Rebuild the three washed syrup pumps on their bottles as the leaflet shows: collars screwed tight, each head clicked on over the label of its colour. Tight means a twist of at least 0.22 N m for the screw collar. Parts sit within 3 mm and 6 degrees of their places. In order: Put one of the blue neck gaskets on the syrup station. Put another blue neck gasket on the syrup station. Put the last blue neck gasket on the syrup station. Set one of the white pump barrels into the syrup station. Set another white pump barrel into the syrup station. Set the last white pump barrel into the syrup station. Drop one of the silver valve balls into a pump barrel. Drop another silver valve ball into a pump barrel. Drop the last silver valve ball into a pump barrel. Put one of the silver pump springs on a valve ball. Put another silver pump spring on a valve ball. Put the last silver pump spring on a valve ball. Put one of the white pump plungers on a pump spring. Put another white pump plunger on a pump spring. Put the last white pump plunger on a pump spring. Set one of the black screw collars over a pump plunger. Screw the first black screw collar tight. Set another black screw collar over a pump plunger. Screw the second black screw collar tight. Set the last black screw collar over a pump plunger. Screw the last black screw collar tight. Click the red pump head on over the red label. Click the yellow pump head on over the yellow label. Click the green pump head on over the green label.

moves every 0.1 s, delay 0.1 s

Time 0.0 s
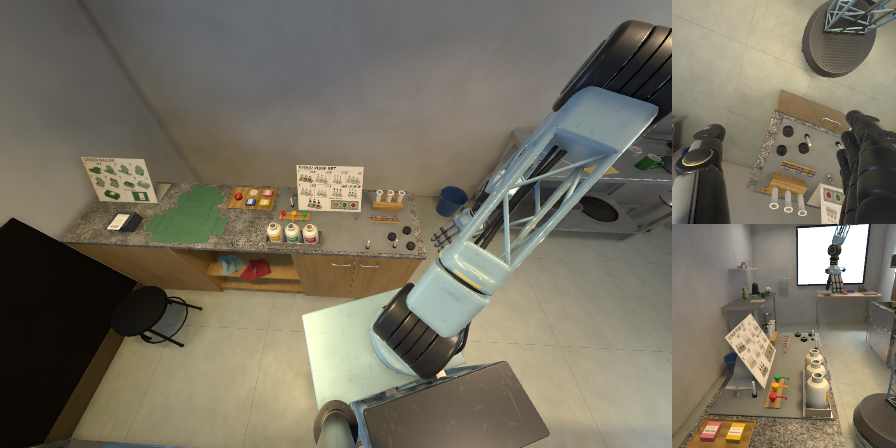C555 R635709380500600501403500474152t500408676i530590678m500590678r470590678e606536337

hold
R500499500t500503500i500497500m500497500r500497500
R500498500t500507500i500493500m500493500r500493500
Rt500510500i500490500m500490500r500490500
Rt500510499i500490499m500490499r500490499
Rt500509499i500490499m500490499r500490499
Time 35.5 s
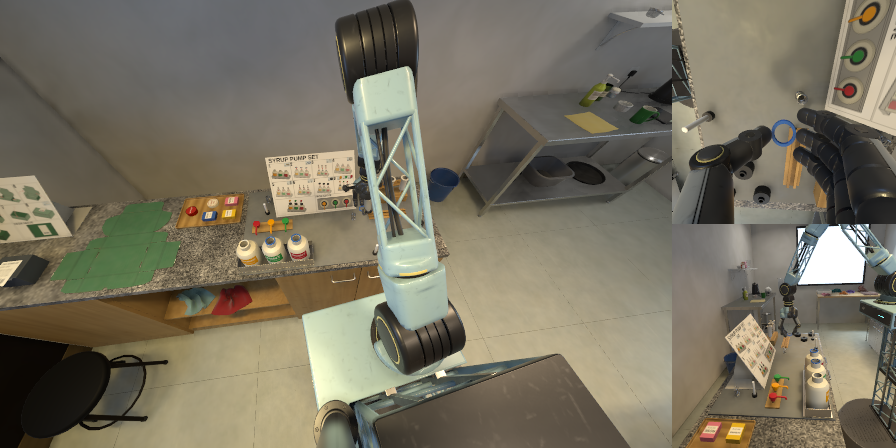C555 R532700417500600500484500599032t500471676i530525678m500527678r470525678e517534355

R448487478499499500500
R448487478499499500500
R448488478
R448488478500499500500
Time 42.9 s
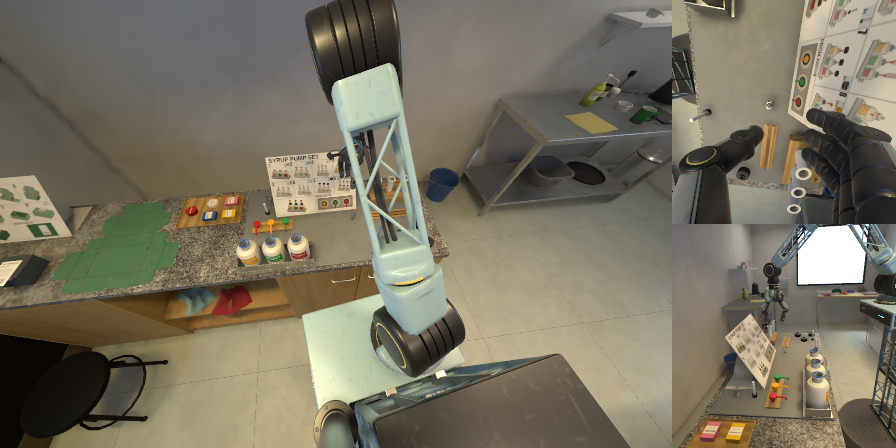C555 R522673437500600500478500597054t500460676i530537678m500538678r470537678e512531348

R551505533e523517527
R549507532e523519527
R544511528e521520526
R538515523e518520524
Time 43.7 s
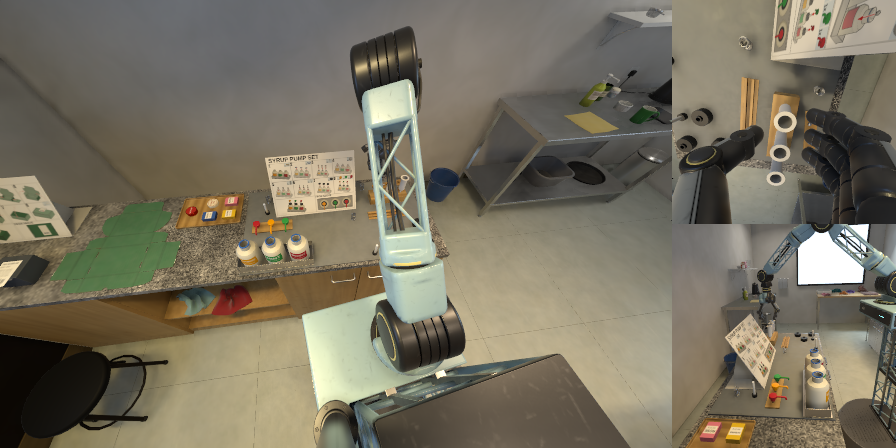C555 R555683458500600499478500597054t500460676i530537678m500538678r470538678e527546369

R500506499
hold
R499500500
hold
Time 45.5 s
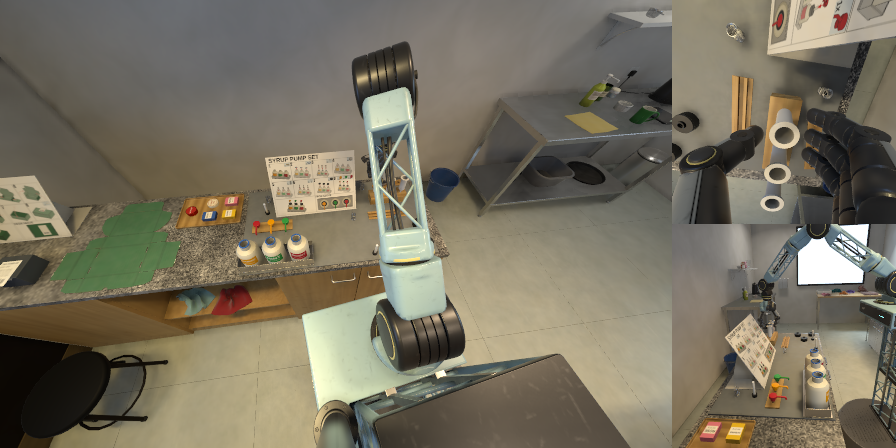C555 R556695459500600500477500597053t500461676i530537678m500537678r470537678e528552374

Rt500511500i500489500m500489500r500489500
Rt500503500i500499500m500498500r500499500
Rt500505498i500499499m500497499r500498499
R500499500t500506498i500499499m500496498r500499499
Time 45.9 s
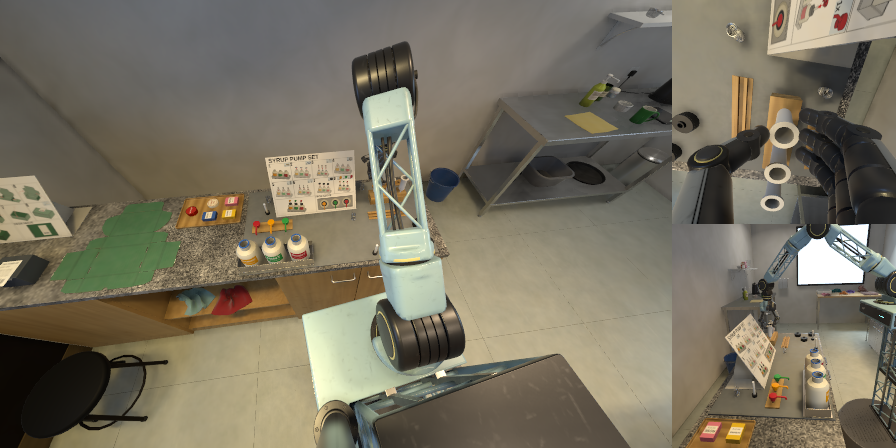C555 R556695459500600500477500597039t500468676i530529678m500531679r470529678e528552374

R500494500
R500488500t500506499i500497500m500494499r500497500
R500477500t500505499
R499468499m500493499
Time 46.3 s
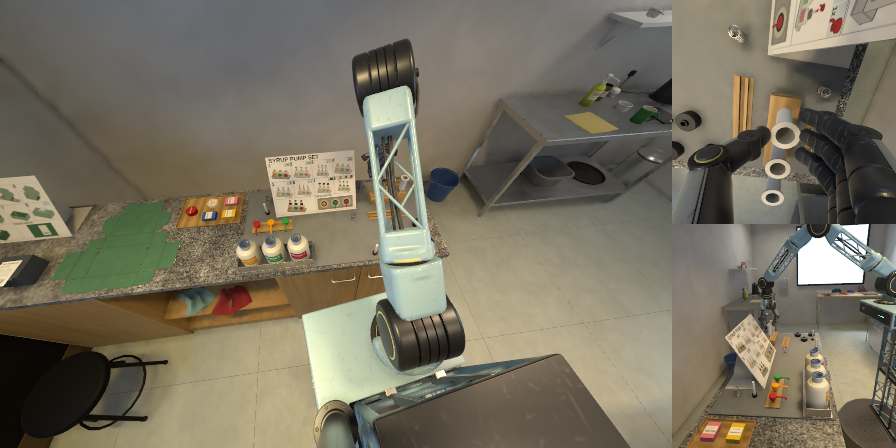C555 R556692459500600500477500597037t500471675i530527677m500531678r470527677e528551373

R494459494t500505499i500499500m500492498r500499500e494478480
R486456486i500499500r500499500e490473474
R474461477e486470469
R466469468499499500500e484470465
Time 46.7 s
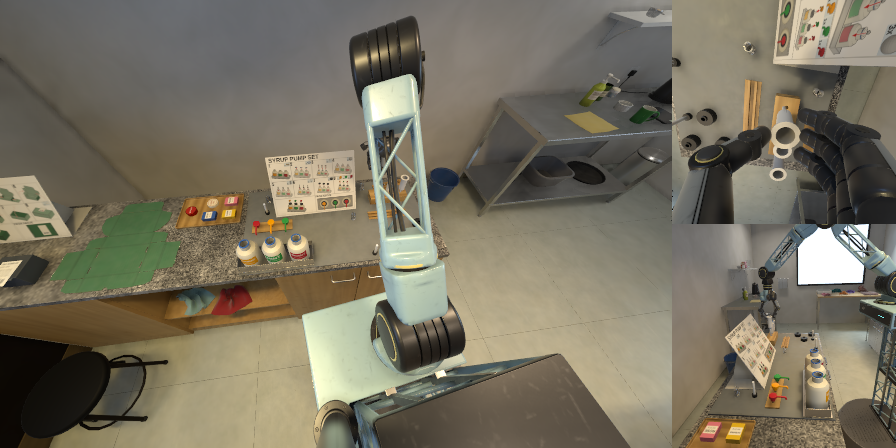C555 R552675455500600501477499597037t500471675i530526677m500531678r470525677e526542365

R461476464e483472464
R460479463499499500500e484474463
R460481462499499500500e485476463
R459483462499499500500e487478463
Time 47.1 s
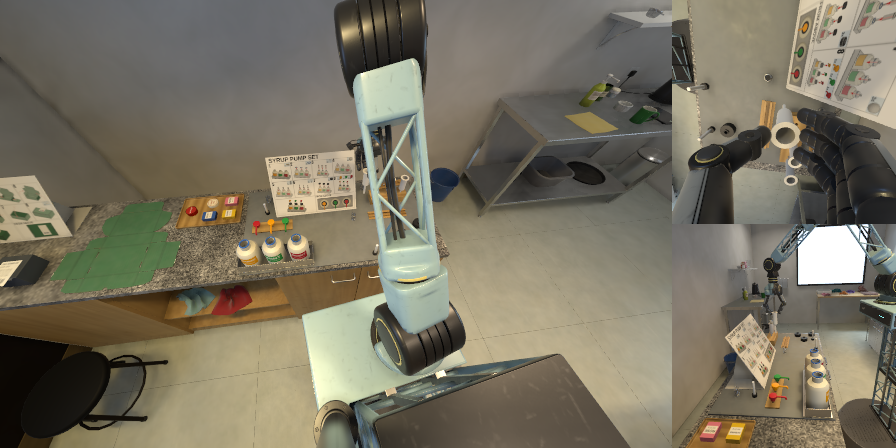C555 R536664440500600501475499597037t500471675i530525677m500531678r470525677e520529349

R458484461499499500500e489479463
R458486461499499500500e490481464
R458486461499499500500
R459487462499499500500
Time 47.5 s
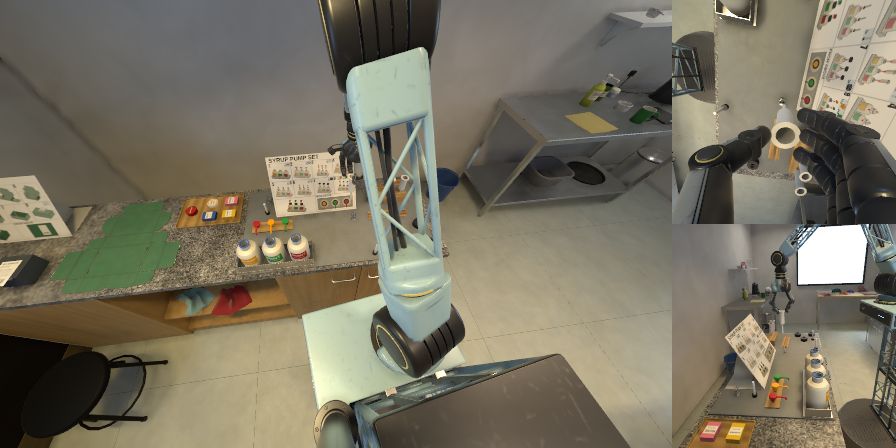C555 R518658423500600501474499597037t500471676i530525677m500531678r470525677e515520333

R459487462499499500500
R458488461
R458488461499499500500
R458489461
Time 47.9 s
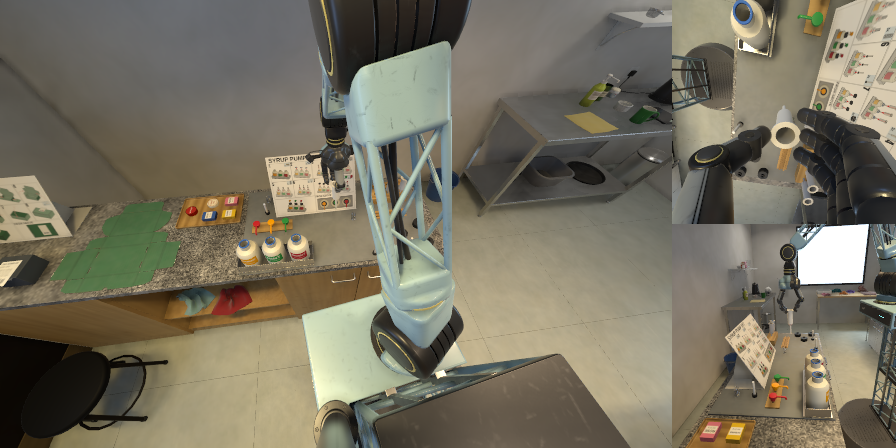C555 R501653407500600501473499596037t500471676i530525677m500531678r470525677e513513318

R458490461499499501500
R458491460
R458491461500499500500
R459492461500498500500
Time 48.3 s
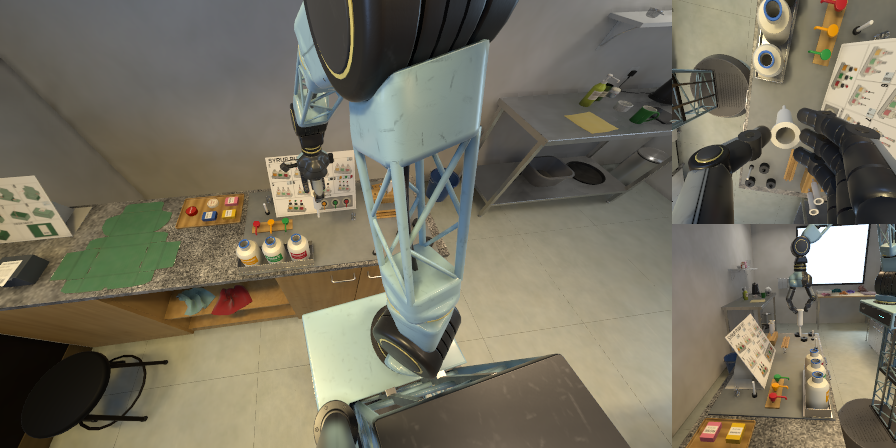C555 R483649390500600500472500596037t500471676i530525677m500531678r470525677e515509306

R462495465
R467497469
R475502476e493500491
R482507483499499500500
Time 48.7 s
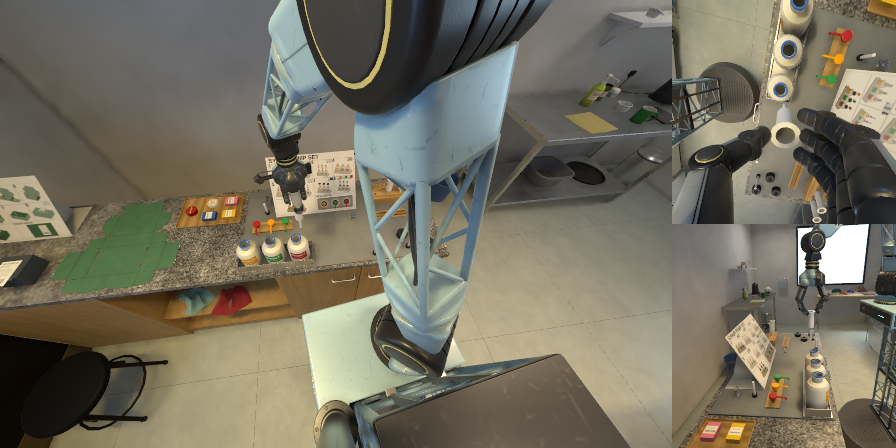C555 R468647376500600501470499596037t500471676i530525677m500531678r470525677e516507298

R490510491
R497509498
R501505501
R501502500
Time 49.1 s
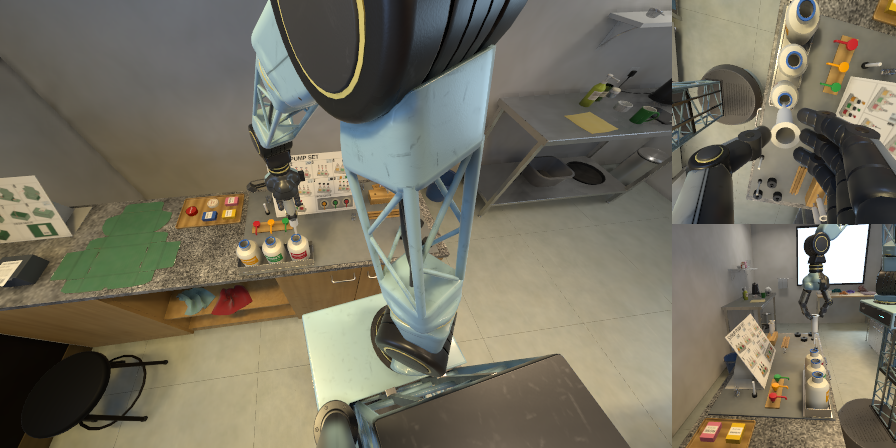C555 R464651372500600500470500595037t500471676i530525677m500531678r470525677e512508297

hold
hold
hold
R498502499500500501500
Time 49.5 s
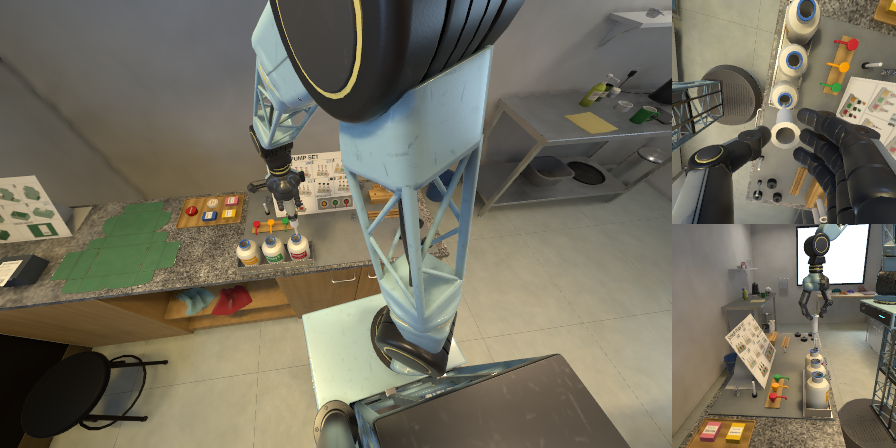C555 R464651372500600500470500595037t500471676i530525677m500531678r470525677e512508297

R495507498501500502500i500499500m500491498r500499500
R495517497
R496526498
R498535499
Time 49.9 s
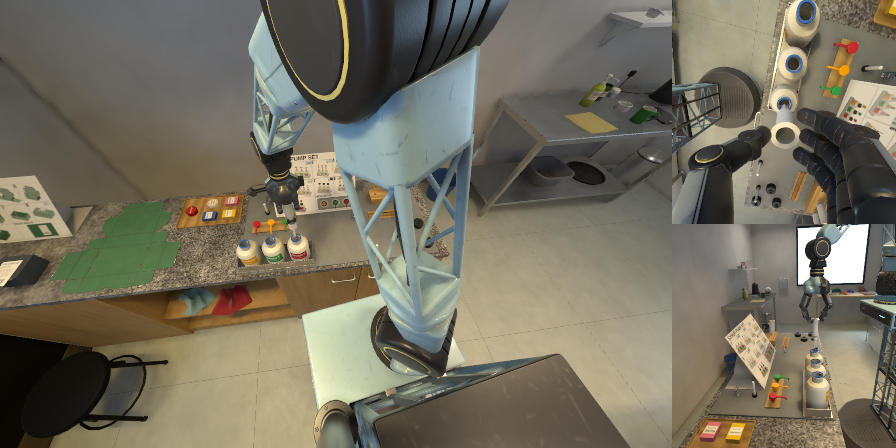C555 R463656372498600501470499595037t500471676i530525677m500531678r470524677e510508298

R499541500
R501545500
R501545500
R500542500
